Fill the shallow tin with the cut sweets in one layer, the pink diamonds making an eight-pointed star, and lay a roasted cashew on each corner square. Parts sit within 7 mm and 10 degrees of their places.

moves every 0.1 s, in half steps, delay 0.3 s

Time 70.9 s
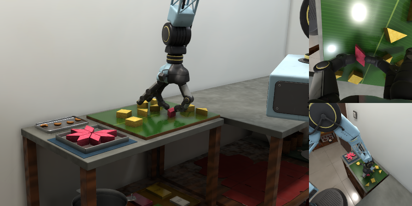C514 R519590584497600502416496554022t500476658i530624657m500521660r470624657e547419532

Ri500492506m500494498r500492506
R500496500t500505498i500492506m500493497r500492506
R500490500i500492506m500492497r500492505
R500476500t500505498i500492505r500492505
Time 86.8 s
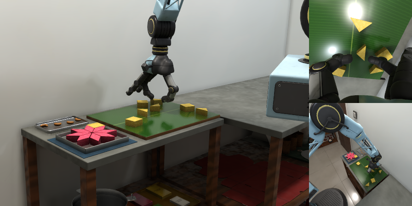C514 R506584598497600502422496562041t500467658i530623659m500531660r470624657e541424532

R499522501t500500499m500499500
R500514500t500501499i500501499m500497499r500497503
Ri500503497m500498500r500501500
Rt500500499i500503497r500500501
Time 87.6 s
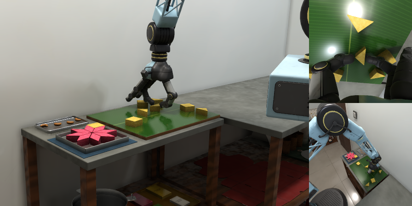C514 R505590599497600502421496561030t500472657i530621661m500525660r470625657e540429535

Rt500504501m500496501
Rt500504500m500495500
Rt500499500m500499500
Rt500501499i500503497m500496498r500497502
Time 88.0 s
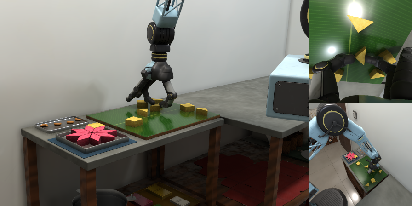C514 R505590599497600502421496561024t500475658i530620661m500521660r470625657e540428535

Rt500502498i500500499m500495497r500493506
R500500500t500504498i500498501r500493506
R500492500i500498502m500494497r500493505
R500482500i500498501r500492506
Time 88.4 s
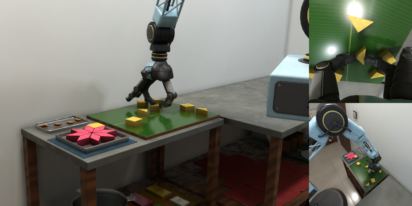C514 R505590599497600502421496561021t500475658i530620661m500519660r470624657e540428535

R501468499t500505498i500499501m500493497r500492506
R498460496t500506498i500497502m500492497r500492505
R488460486i500498501r500492505
R475464471500502500500i500498501r500492505
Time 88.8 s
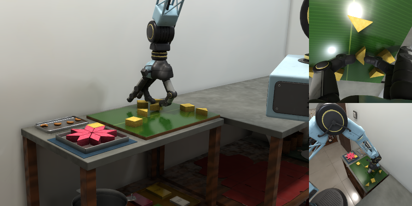C514 R505588599497600502421496561021t500475658i530613666m500519660r470615664e540427534

R455480448500504500500i500496502m500491496r500492505e470482456
R437492432500504500500i500494504r500492505
R427500420499504499500i500493504r500492504
R427500417499504499500
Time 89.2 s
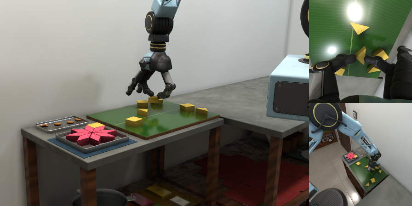C514 R503580596497600502422496562020t500476658i530609669m500520661r470606670e540421529

R427500417500504500500
R425500419500504500500t500505497i500497501r500497501
R427500420500504500500
R428500418500504500500i500497501
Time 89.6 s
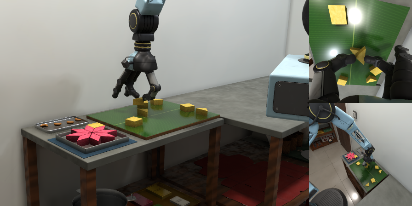C514 R488579579497600502424497564020t500476658i530602673m500520661r470597675e531419517

R427498417500504500500i500496502
R427498417500504500500
R425500419500504500500
R425502419499504501500
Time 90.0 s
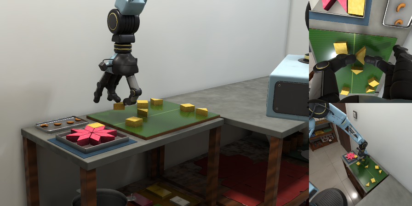C514 R472579562497600503426496567020t500476658i530599674m500520661r470594676e522419505

R428508418499504501500
R434516424500504500500
R448522442
R466524463500502500500
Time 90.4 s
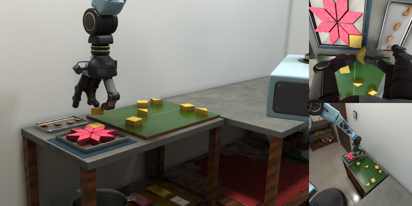C514 R456579543497600502428496569020t500476658i530596676m500520661r470594676e514421493

R485514484
hold
hold
hold
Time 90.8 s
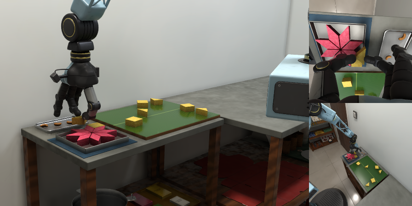C514 R444584530498600503430497571020t500476658i530596676m500520661r470594676e506425484

R500506503
R500510500
R503512497
R507512495
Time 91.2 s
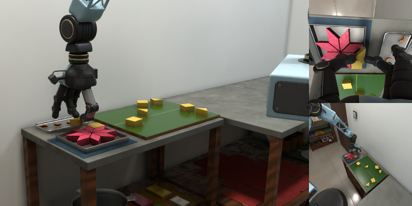C514 R444584530498600502430497571020t500476658i530596676m500520661r470594676e506426484

R507510495
R504510496
R503512497
R500514500
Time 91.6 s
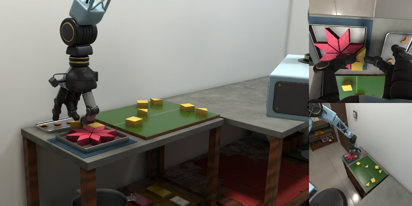C514 R444587529498600502430497571020t500476658i530596676m500520661r470594676e505427485

R497510503
R497506503
hold
hold
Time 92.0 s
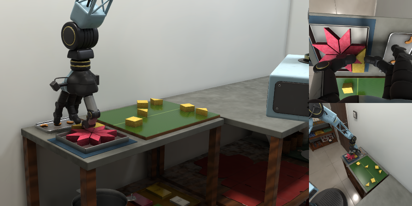C514 R445589529498600502430497571020t500476658i530596676m500520661r470594676e504428485

R500500500
hold
Rt500504498i500499500m500493497
Rt500501499m500498499
R500500500t500499500i500501500m500501500
Ri500501500
Rt500498500m500502500
Rt500497500i500508496m500504500r500509496
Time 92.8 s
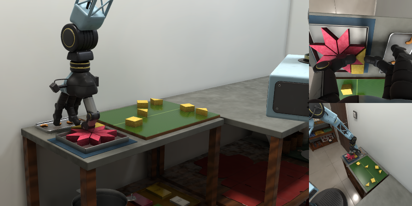C514 R445590529498600502430497571020t500476658i530595676m500520661r470594676e504429486

Rt500497500i500516491m500505500r500519490
Ri500517490r500520489
Ri500515490r500518488
Ri500512491r500513490
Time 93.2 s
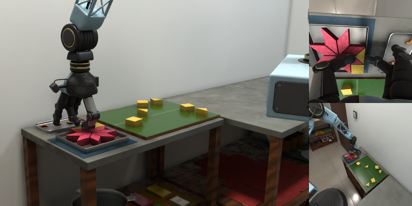C514 R445590529498600502430497571024t500474658i530597676m500521661r470596676e504429486

R500498500i500511491r500510492
R500484500i500508493m500500499
R501468501500498500500r500503497e511480491
R512458511500490500500e521470500
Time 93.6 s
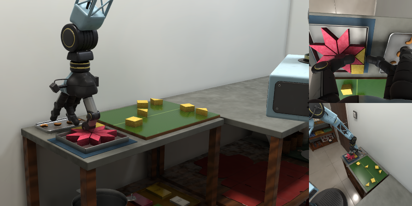C514 R445590529498600502430497571029t500473658i530616664m500525661r470618663e504429486

R524460524500478500500e532468518
R545476546500462500500t500501500i500501499r500504496e540472545
R560490562500450500500r500505496e546480569
R566498571499444499500e551486581
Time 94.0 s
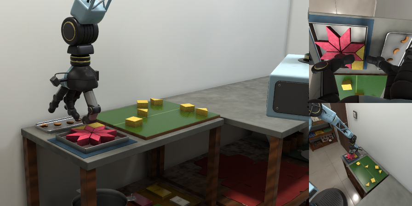C514 R445584530497600503428496569030t500472658i530624658m500525660r470622659e507425485

R570500572499442499500r500504496e555490582
R570500572499440499500r500501499e556492581
R570500572500440500500e559494578
R568500570499440501500e562498575
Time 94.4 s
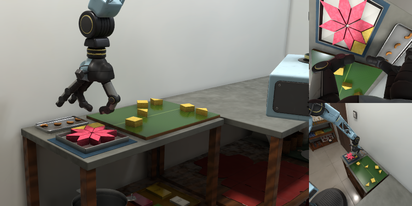C514 R457581542497600502408496540029t500473658i530625657m500525660r470624658e516420498

R568500570499442499500e563500574
R567500572499442499500e564502572
R567500572500440500500
R567502569500442500500
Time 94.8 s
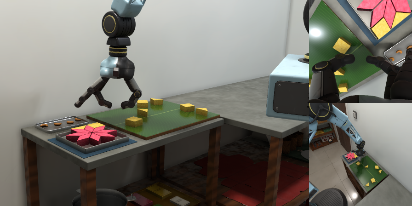C514 R472581558496600500400496494029t500473658i530625657m500525660r470625657e529419515

R563504565500446500500
R548512552500458500500
R533520532500474500500
R516514515500488500500
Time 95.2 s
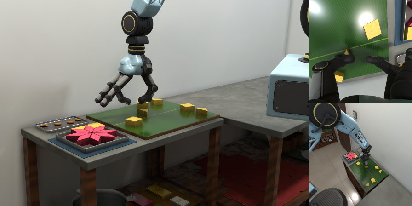C514 R487581573497600499413497451029t500473658i530625657m500525660r470625657e543420529

R504504504500496500500
hold
hold
R497512503
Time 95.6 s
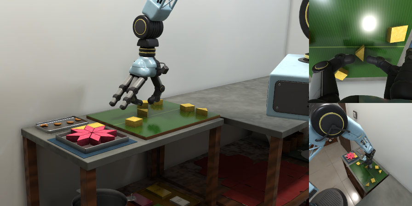C514 R494584581497600498426496433029t500473658i530625657m500525660r470625657e551423537

R496524504
R496528502
R499522499
R501512499
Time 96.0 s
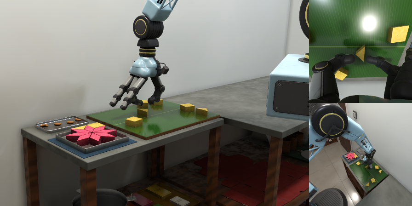C514 R494585582497600498426496433029t500473658i530625657m500525660r470625657e550423538

hold
hold
R500500500
Rt500502500m500499500
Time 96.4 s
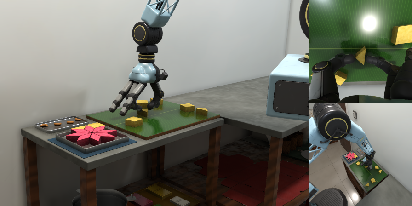C514 R494590582497600498426497433029t500473658i530625657m500525660r470625657e549427540

Rt500505500m500495500
hold
Rt500504500m500495500
Rt500503500m500495500
Rt500499499i500499501m500498499r500499501
Rt500501498i500495505m500496498r500496504
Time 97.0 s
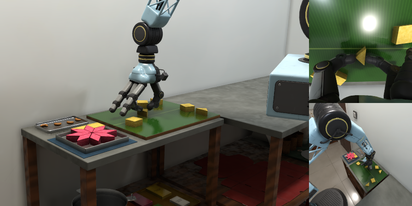C514 R494590582497600498426497433023t500476658i530625657m500522660r470625657e548427540

Ri500493506r500494505
R500498500t500504498i500493506m500495498r500493506
R500492500i500493506m500494498r500493505
R500484500t500505498i500492506m500493497r500496503
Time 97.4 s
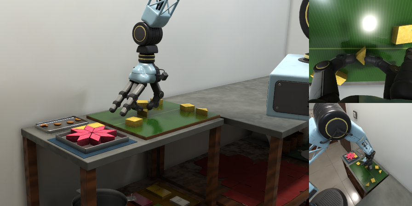C514 R494590582497600498426497433021t500476658i530623659m500520660r470623658e549427540

R500470500i500492506m500492497r500496503
R498458496t500505498r500498501
R489458485i500493504r500499501
R480466468
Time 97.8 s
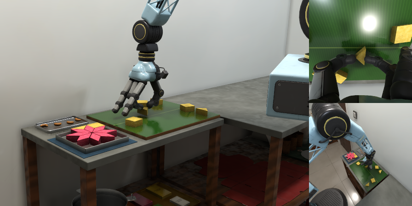C514 R494588582497600498426497433021t500476658i530614666m500520660r470611668e549426539

R462480447i500495503m500492496r500501499
R450492424i500494504
R442500412i500493504
R441500411500498500500i500496502r500503498
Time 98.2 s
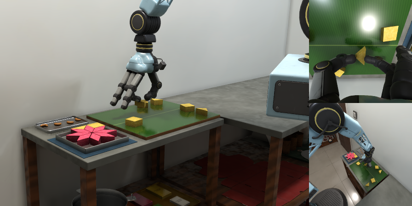C514 R491579577497600498426497433021t500476658i530606671m500520660r470607671e550420534

R441500411
R441500411i500499500
R439500409500498500500
R439500409i500497501
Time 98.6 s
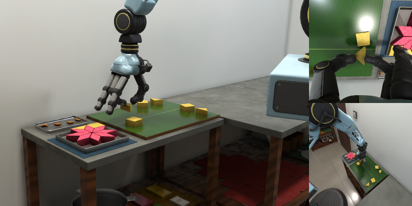C514 R478579558497600498427497432021t500476658i530600675m500520660r470604673e542417525

R441498411i500497501
R441498411499498501500
R441500411i500497501
R441502411
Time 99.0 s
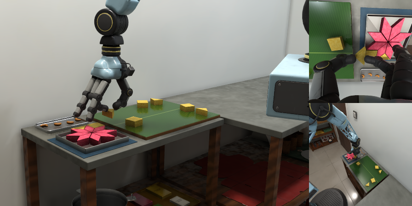C514 R465579539497600498427497431021t500476658i530598675m500520660r470605672e532416515

R442508412500498500500
R445514418
R457520437
R473522459
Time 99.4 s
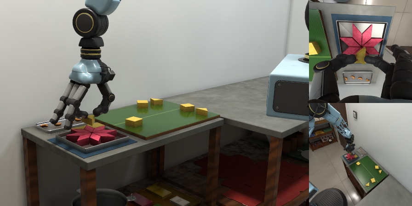C514 R452580519497600498428496431021t500476658i530594676m500520660r470605672e523417504

R486514482
hold
hold
hold
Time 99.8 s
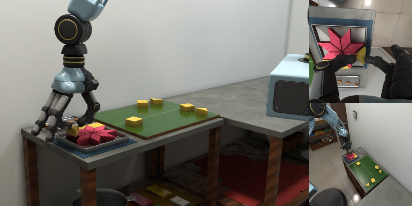C514 R444584507497600498428497430021t500476658i530594676m500520660r470605672e515421496

R500506500
R500512500499498501500
R503512503
R506510505500500500500
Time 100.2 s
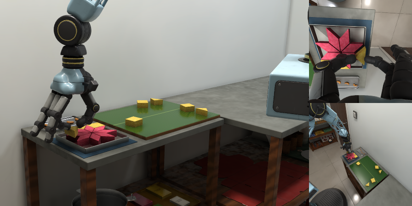C514 R444584506497600498428496430021t500476658i530594676m500520660r470605672e514421496

R504510504
R503512503
R501512501
R501512499
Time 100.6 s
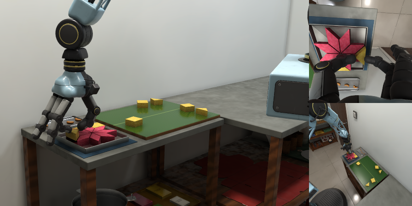C514 R444587507497600497429496430021t500476658i530594676m500520660r470605672e514423498

R499510499
R499506499
R499502499
hold
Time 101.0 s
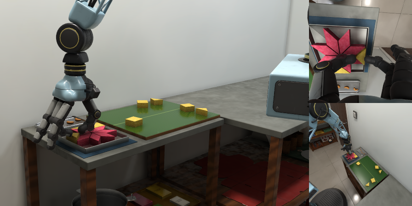C514 R444589507497600497429496430021t500476658i530594676m500520660r470605672e512424498

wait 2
R500500500t500502499m500496498r500502499
Rt500501500m500499500r500501500
Rt500499500m500501500
hold
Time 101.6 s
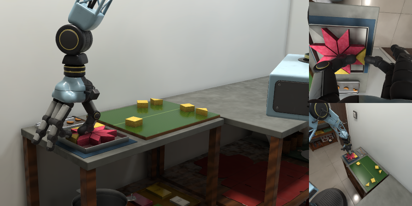C514 R444590507497600497429496430021t500476658i530594676m500520660r470605672e512425498

Rt500498500m500502500
Rt500496500i500510495m500504500r500507496
Rt500497500i500517491m500504500r500508495
Ri500517491r500513490
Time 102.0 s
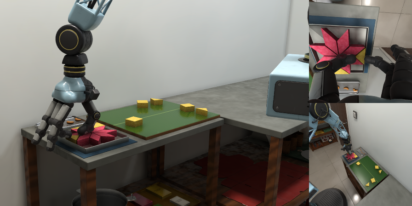C514 R444590507497600497429496430021t500476658i530594676m500521660r470605672e512425498

Ri500516490
Ri500514489r500510492
R500492500i500512491r500509493e502494491
R500476500i500508493
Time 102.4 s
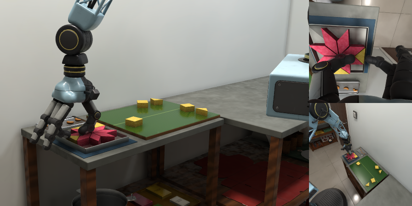C514 R444590507497600497429496430028t500473658i530608669m500524660r470612668e512425498

R509464505
R523458516i500501499
R541466532i500505496r500501499
R560482547i500505496
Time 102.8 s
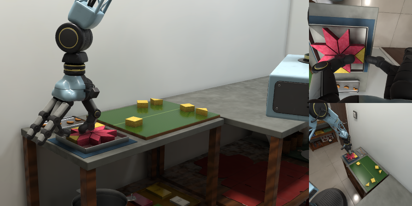C514 R444588507497600497429496430029t500473658i530624658m500525660r470623659e513424497

R575496560
R584502563
R584500563
R584500563
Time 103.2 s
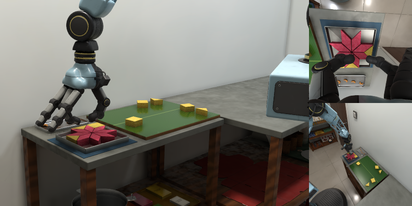C514 R452581513496600498429496430029t500472658i530625657m500525660r470624657e521417500

R584500563
R582500564
R582498564
R584500563
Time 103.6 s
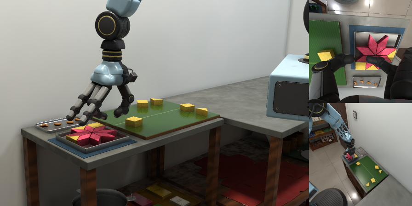C514 R471581527496600497429496430029t500472658i530624658m500525660r470625657e531413509

R584500563
R584500563
R582500564
R584500563500502497500
